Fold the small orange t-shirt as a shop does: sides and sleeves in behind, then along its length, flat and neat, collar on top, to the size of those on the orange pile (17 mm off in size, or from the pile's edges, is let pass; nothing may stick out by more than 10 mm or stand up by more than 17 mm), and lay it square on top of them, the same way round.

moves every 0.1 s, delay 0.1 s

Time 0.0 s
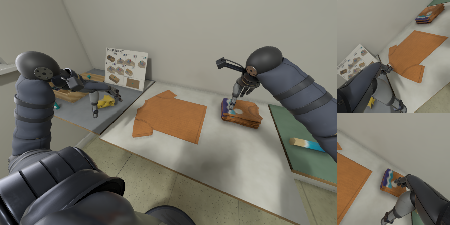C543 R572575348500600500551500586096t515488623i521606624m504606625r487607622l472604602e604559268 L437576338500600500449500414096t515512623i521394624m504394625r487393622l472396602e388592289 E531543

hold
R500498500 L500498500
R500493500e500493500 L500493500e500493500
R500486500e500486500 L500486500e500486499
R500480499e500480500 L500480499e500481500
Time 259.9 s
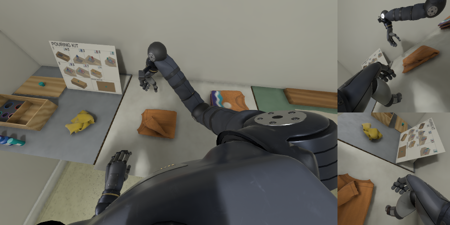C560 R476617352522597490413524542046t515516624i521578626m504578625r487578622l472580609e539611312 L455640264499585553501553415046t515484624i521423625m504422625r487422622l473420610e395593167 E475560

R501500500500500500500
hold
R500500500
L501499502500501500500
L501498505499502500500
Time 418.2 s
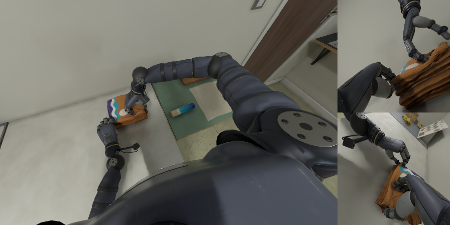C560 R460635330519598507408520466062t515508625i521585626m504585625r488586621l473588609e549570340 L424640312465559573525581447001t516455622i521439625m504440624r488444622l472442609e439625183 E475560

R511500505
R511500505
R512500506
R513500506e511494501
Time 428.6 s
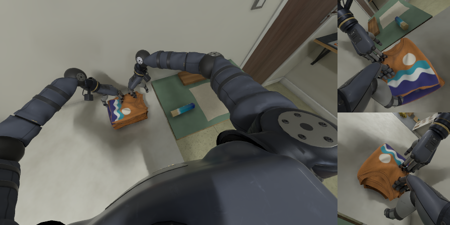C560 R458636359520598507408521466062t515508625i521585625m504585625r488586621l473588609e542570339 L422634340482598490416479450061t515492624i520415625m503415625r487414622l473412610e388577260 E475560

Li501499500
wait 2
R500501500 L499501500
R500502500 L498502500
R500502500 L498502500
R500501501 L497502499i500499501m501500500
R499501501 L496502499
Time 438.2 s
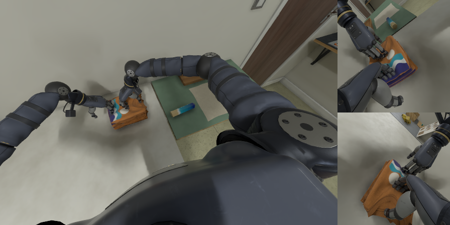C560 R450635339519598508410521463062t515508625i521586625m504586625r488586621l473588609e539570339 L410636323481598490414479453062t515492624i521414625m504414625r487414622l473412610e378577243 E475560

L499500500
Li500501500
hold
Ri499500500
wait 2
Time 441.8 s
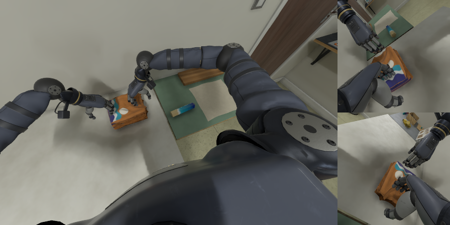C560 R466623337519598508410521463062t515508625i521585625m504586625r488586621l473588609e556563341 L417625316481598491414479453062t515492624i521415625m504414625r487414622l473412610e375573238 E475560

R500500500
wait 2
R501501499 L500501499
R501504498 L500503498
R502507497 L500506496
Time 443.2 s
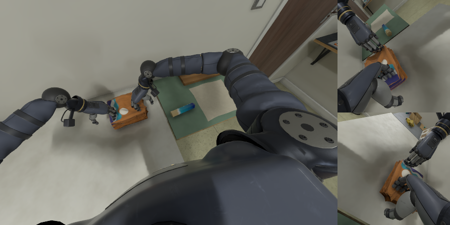C560 R468632334519598508410521461062t515508625i521585625m504586625r488586621l473588609e557567340 L418633312481598491413479455062t515492624i521415625m504414625r487414622l473412610e375575236 E475560

R500507499 L501507499
R501506500 L500506499
R501505500 L500504499
R501503501 L499503499m499500500
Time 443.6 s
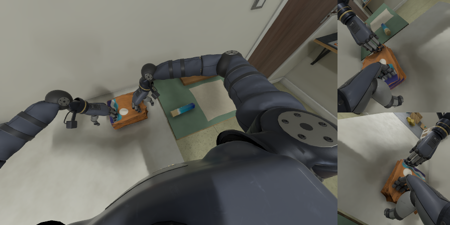C560 R468635334519598508410521461062t515508625i521585625m504586625r488586621l473588609e557569340 L418635311481598491413479455062t515492624i521414625m504414625r487414622l473412610e375576235 E475560

R501502501 L499502499
R502502501i499500500 L498501499
L498501498
R502501501m500499500 L498501498i500501501
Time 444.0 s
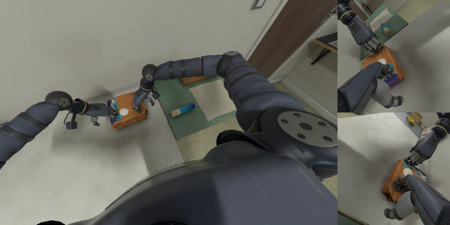C560 R469636335519598508410521461062t515508625i521586625m504586625r488586621l473588609e558569340 L417636311481598491413479455062t515492624i521414625m504414625r487414622l473412610e375576235 E475560

hold
R501501501 L499501499
R501501501
Lm501501500
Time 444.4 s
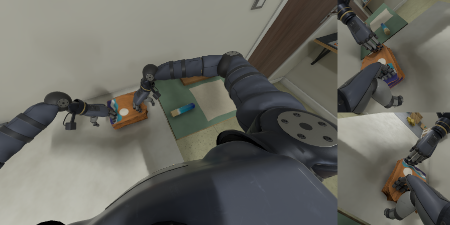C560 R469636335519598508410521461063t515508625i521586625m504586625r488586621l473588609e558569340 L417636311481598491413479455062t515492624i521414626m503414625r487414622l473412610e374576234 E475560

hold
Ri500498500 Li500502499
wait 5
Li500499500m500502500
Ri501498501
Rm500498501
Li500499501
Ri500498500
Rm500499500
hold
Rm500499499
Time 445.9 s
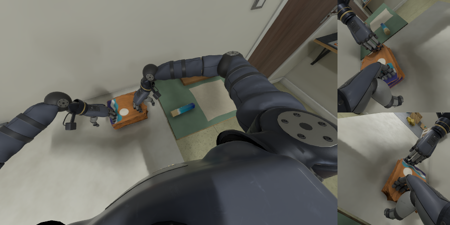C560 R469636335519598508410521461061t515508625i521585625m504584625r488586621l473588609e558569340 L417636310481598491413479455062t515492624i521415626m504415625r487414622l473412610e375576234 E475560

Ri499499499
Rm500500499
hold
R500500500 L500500500i500500499
R500498500 L500499500
R500496500 L499497500
R500494501 L499493500
R500492500i500500501 L500491500
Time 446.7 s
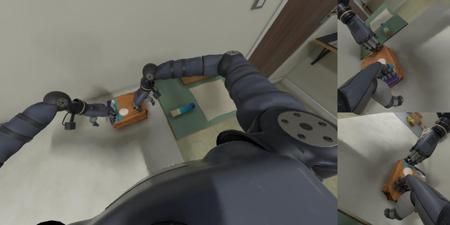C560 R469634335519598508410521461061t515508625i521584625m504585625r488586621l473588609e559568340 L417635310481598491413479455061t515492624i521415625m504416625r487414622l473412610e374576234 E475560

R500490500m500501501 L501490500m500499500
R500489500i500501501 L500489501
R499488501i500501500 L499488502
R497488504 L499488504
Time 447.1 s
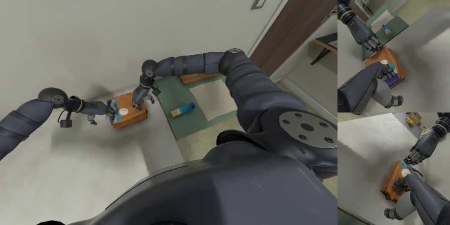C560 R469630335519598508410521461062t515508625i521585626m504586626r488586621l473588609e559567340 L417630311481598491413479455062t515492624i521415625m504415625r487414622l473412610e374574234 E475560

R494488509 L497488509500499500500
R491488514500501500500 L495488514500498500500
R489491517500502500500 L494491517
R488495518 L493494519500499500500
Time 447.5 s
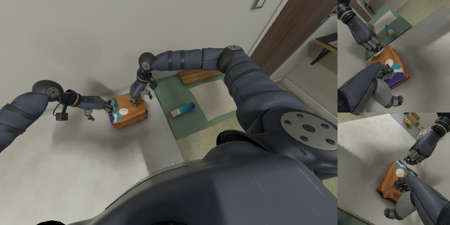C560 R466625340519598508410521462062t515508625i521585626m504586626r488586621l473588609e557565341 L415625315481598490414479454062t515492624i521415625m504415625r487414622l473412610e374573237 E475560

R487497519500501500500 L492496520
R485498520 L492498521500499500500
R484499521500501500500 L492498523500498500500
R483499521500502500500 L491498525
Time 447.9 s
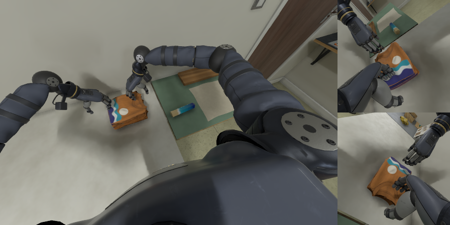C560 R460624348520598507409521463062t515508625i521585626m504586626r488586621l473588609e550564341 L411624324482598490415479452062t515492624i521415625m504415625r487414622l473412610e377572244 E475560

R482499522 L490499526500499500500e510496521
R483500521501501500500 L490499524e509493519
R488500515 L493499518e508497514
R493500509 L496500511e506500509
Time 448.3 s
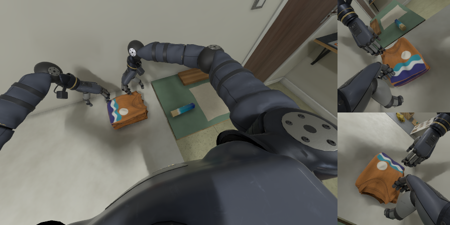C560 R453624357520598507409521465062t515508625i521585626m504586626r488586621l473588609e539564340 L407623335482598489415479451062t515492624i521415625m504415625r487414622l473412610e381571253 E475560

R497499504
L500499500501499500500
hold
L500500500
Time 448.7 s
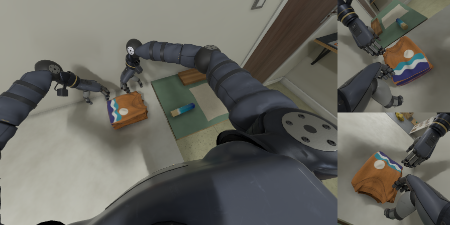C560 R451624359520598507409521465062t515508625i521585626m504586626r488586621l473588609e536564340 L407623337482598490416480450062t515492624i521415625m504415625r487414622l473412610e382571255 E475560

R499500499 L499500500
R496500498 L498500499
R492500496 L495499497
R488501493500499500500 L492499495
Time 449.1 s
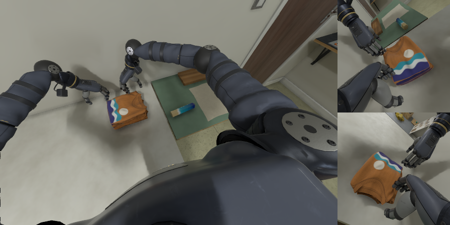C560 R450624358520598507409521465062t515508625i521585626m504586626r488586621l473588609e536564340 L406623337482598490416480450062t515492624i521415625m504415625r487414622l473412610e382571255 E475560

R485502491 L490499494
R485503492500499500500 L490499494
R486503493500498501500 L490498494
R489504493 L491498494
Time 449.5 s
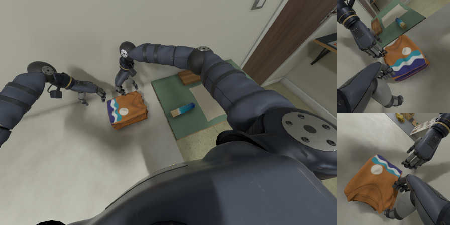C560 R444625355520598508409521464062t515508625i521585626m504586626r488586621l473588609e530565339 L402623334483598490416480450062t515492624i521415625m504415625r487414622l473412610e381570252 E475560

R492506494500499500500 L493498495
R493509495500498500500 L493498495
R494511496500498500500 L493498495
R497511498 L494499496
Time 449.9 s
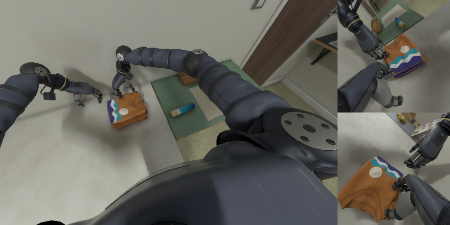C560 R440628353519598508410521461062t515508625i521585626m504586626r488586621l473588609e526566337 L398622332482598490416480450062t515492624i521415625m504415625r487414622l473412610e379570250 E475560

R498510499 L495499496
R499510499 L495498496
R500510499 L495498496
R500510500 L496498497
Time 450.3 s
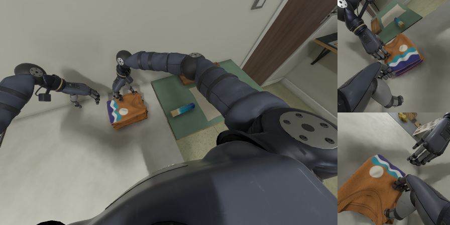C560 R439633352519598508410521461062t515508625i521585626m504586626r488586621l473588609e524569336 L395621330482598490416480450062t515492624i521415625m504415625r487414622l473412610e378570247 E475560

R500509500 L497499498
R500506500i501500500 L498499499
R501505500 L499499499
R501505500
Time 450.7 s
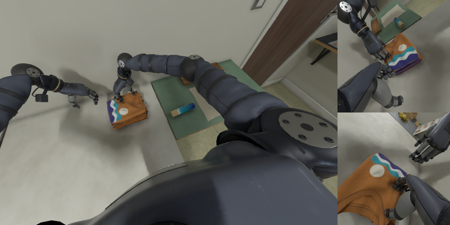C560 R439635352518598508410520461061t515508625i521584626m504585626r488586621l473588609e524570335 L394621329482598490416480450062t515492624i521415625m504415625r487414622l473412610e377570247 E475560

Rm500501500
Ri500501500
hold
R501503500i500502500m500501500
R501502500
R501499500
R501494500m500502500
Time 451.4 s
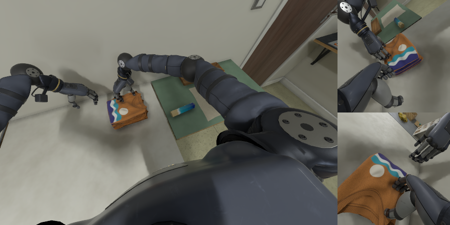C560 R439635352518598508410520461061t515508625i521585625m504585625r488586621l473588609e524570335 L394621329482598490416480450062t515492624i521415625m504415625r487414622l473412610e377570247 E475560

R501490500
R500488499
R500487499m500499500
R501489498m500499500
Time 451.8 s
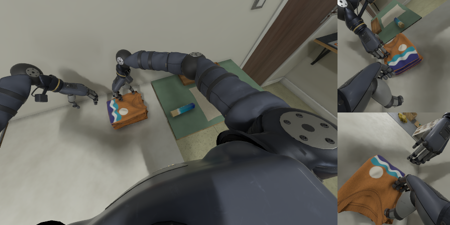C560 R439630352519598508410521461063t515508625i521586625m504586625r488586621l473588609e524568336 L394621329482598490416480450062t515492624i521415625m504415625r487414622l473412610e377569246 E475560

R501490495i500499500
R501491488
R502493482
R503495479
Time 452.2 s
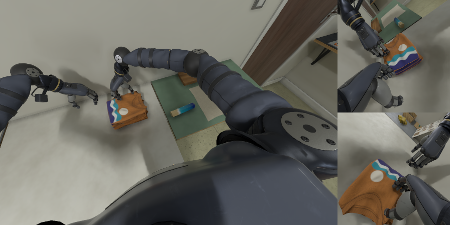C560 R439626348519598508410521461062t515508625i521585625m504586625r488586621l473588609e526566337 L394621329482598490416480450062t515492624i521415625m504415625r487414622l473412610e377569246 E475560

R503498479e508495503
R503502478
R504505479
R503507483
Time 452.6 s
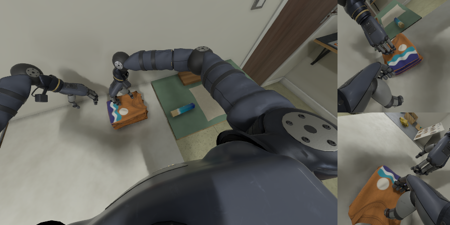C560 R441626339519598508410521461062t515508625i521585625m504586625r488586621l473588609e530564338 L394621329482598490416480450062t515492624i521415625m504415625r487414622l473412610e377570247 E475560

R502508488 L500500500
R501509494
R500510497
R500510499
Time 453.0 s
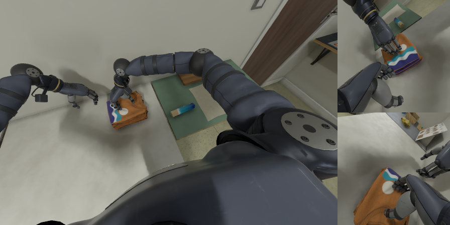C560 R442630334519598508410521461062t515508625i521585625m504586625r488586621l473588609e531566338 L394621329482598490416480450062t515492624i521415625m504415625r487414622l473412610e377570247 E475560

R500510499
R500510499
R500510500
R500507500
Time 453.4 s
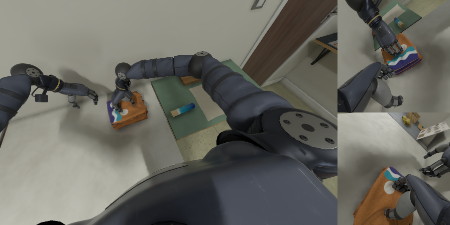C560 R442634334519598508410521461062t515508625i521585625m504585625r488586621l473588609e531569338 L394621329482598490416480450062t515492624i521415625m504415625r487414622l473412610e377570247 E475560

R500505500i500501500
hold
hold
R501501501i500502500
R501499501
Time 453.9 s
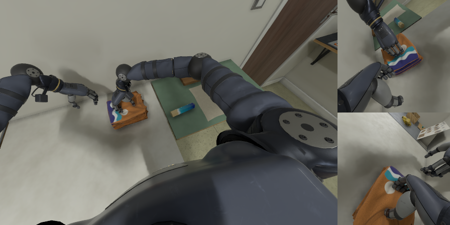C560 R441635334518598508410520461061t515508625i521584625m504585625r488586621l473588609e531570338 L394621329482598490416480450062t515492624i521415625m504415625r487414622l473412610e377570247 E475560

R501495500r500501500
R500491500i500502500m500501501
R500488500
R500487500
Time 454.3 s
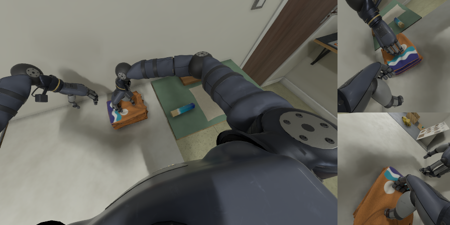C560 R442633334519598508410520461062t515508625i521586625m504585625r487586621l473588609e531568338 L394621329482598490416480450062t515492624i521415625m504415625r487414622l473412610e377570246 E475560

R501487501i500499500
R502486503m500499499
R506485509500501500500
R511486515
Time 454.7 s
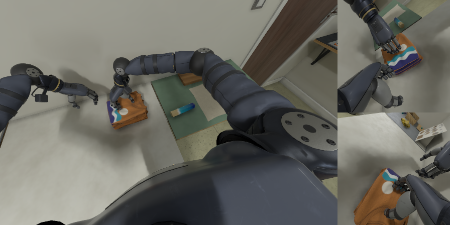C560 R442627335519598508410521461062t515508625i521586625m504586626r487586621l473588609e532565339 L394621329482598490416480450062t515492624i521415625m504415625r487414622l473412610e377570247 E475560

R514490518500501500500
R515493518500501500500
R515495519500501500500
R516496520500501500500
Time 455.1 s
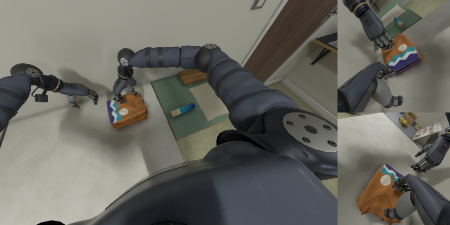C560 R447623342519598508410521463062t515508625i521585625m504585625r487586621l473588609e537563340 L394621329482598490416480450062t515492624i521415625m504415625r487414622l473412610e377570246 E475560

R518498520
R519498521500501500500
R520498522500502500500
R521498523
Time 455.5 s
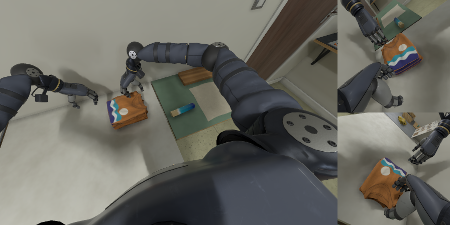C560 R455621351519598508409520464062t515508625i521585625m504585625r487586621l473588609e543562341 L394621329483598490416480450062t515492624i521415625m504415625r487414622l473412610e377570247 E475560

R522499523
R521500521500501499500
R516500516
R510500510
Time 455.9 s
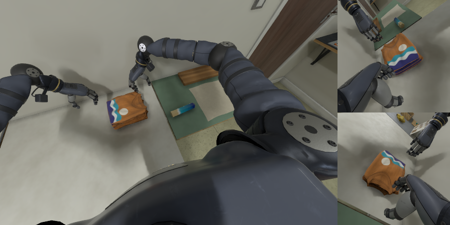C560 R464621361519598507408521465062t515508625i521585625m504585625r487586621l473588609e550562341 L394621329482598490416480450062t515492624i521415625m504415625r487414622l473412610e377570246 E475560

R504500504
hold
hold
L499500499500499500500
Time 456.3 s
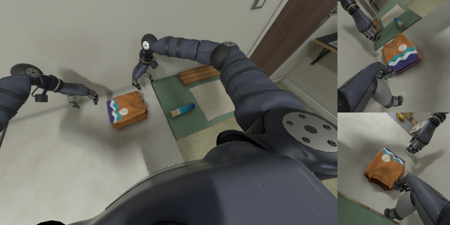C560 R467621364520598507408521466062t515508625i521585625m504585625r487586621l473588609e551562342 L394621329482598490416480450062t515492624i521415625m504415625r487414622l473412610e377570247 E475560

L499501498501498499500t500501500i500499500m500499500l500499500
L498502496502497497500
R500499500 L496502493503495495500t500502500m500498500r500499500
L495503491504493493500m500499500
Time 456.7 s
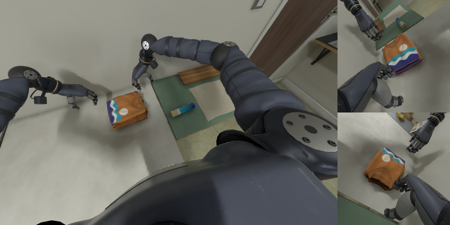C560 R467621364520598507408521466062t515508625i521585625m504585625r487586621l473588609e551562341 L394621328486599491417483447063t515492624i521414625m504414625r487414622l472411609e376570244 E475560

L495504490506492492500i500499500m500498500r500498500l500499499
L496505489506491492500t500501500m500499500
L496505488506490492500t500502500i500498500m500498500l500498499
L497505488507490492500m500499500r500499500
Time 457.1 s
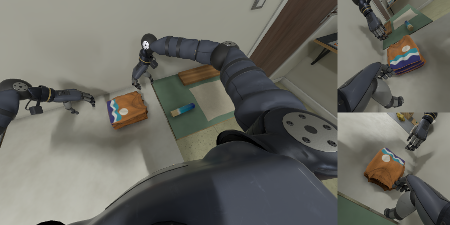C560 R467621364520598507408521466062t515508625i521585625m504585625r487586621l473588609e551562342 L392623324498600498424498435066t515493624i521413625m504412625r487412622l473413610e374573234 E475560

L498506489508490492500t500502500i500498500m500499500r500498500l499495499e494502470
L499506489508490492500m500499500e496503470
L499506488508490492500i500498500l499495498e498505470
L500506488508490493500t500501500m500499500l500498499e498502470
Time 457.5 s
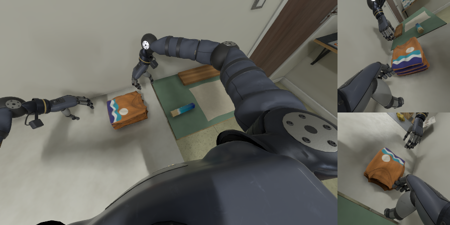C560 R467621364520598507408521466062t515508625i521585625m504585625r487586621l473588609e551562342 L392626319511599513437517424069t515495624i521411625m504411625r487410622l472409609e371576217 E475560

L501507489508490494500t500502500m500498500r500499500l500498499
L503507490509489494500l501500500
L504507490510489494500t500502500i500499500m500498500r500498500
L505507489510489494500
